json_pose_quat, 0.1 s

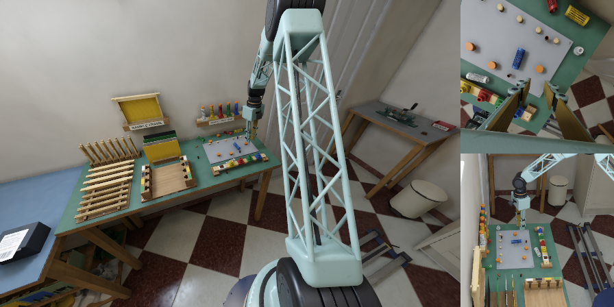R 831 -280 83, -2 1 -100, 35 -94 -2, 40. Camera 58 179 710, 70 -28 -66, -37 -93 0
{"arm": {"position": [0.831, -0.280, 0.083], "rotation": [0.007, -0.984, -0.179, 0.010], "gripper": 0.040}}

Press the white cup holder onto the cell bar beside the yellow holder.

{"arm": {"position": [0.886, -0.307, 0.078], "rotation": [-0.001, -0.957, -0.289, -0.001]}}
